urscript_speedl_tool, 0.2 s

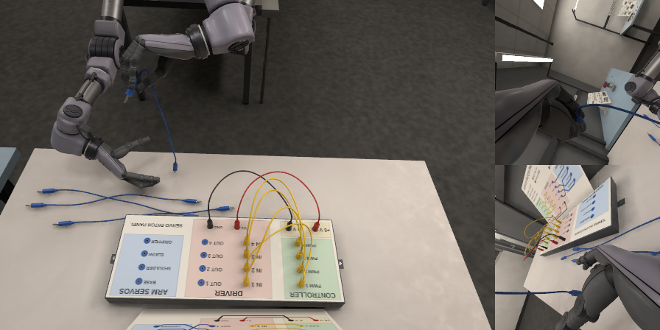R -239 752 586, 91 16 38, 27 47 -84, 96, tips 15 -12 123, 26 106 124, 5 106 125, -16 106 122, -40 102 103. L -207 450 545, -53 68 -51, 83 53 -17, 4, tips 15 -37 124, 21 -58 126, 5 -56 125, -11 -51 122, -29 -52 109. Base. Camera 839, 3 79 61, 100 -4 0

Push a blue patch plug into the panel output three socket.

speedl(in_tool([0.000, 0.000, 0.000, -0.01, -0.01, -0.04]), a=5) # right
rq_move(0) # right
set_thumb([0.000, 0.015, 0.005]) # right
set_index([-0.001, -0.012, 0.003]) # right
set_middle([0.000, 0.000, 0.000]) # right
set_ring([0.000, 0.000, 0.000]) # right
set_little([0.000, 0.000, 0.000]) # right
speedl(in_tool([0.000, 0.000, 0.000, 0.00, 0.00, 0.00]), a=5) # left
rq_move(255) # left
set_thumb([0.000, 0.000, 0.000]) # left
set_index([0.000, 0.000, 0.000]) # left
set_middle([0.000, 0.000, 0.000]) # left
set_ring([0.000, 0.000, 0.000]) # left
set_little([0.000, 0.000, 0.000]) # left
set_base([0.000, 0.000, 0.00])
